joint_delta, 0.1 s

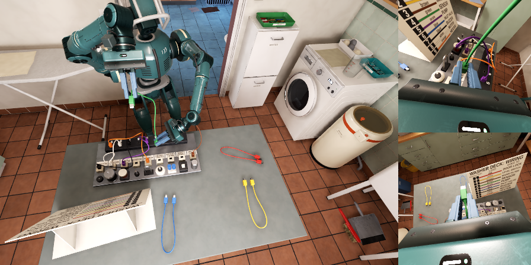R joints 142 23 -104 55 -88 96 46, 569 -252 548, 63 -25 -74, -37 -93 0, 13. L joints 109 -8 -139 56 -144 -48 79, 530 -194 174, -12 -89 -44, -99 13 1, 13. Torso joints 386. Base. Camera 1022 -325 968, -45 35 -82, 53 84 6

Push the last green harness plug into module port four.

R500500500499500500500487 L500500500500500499500487 B500500500
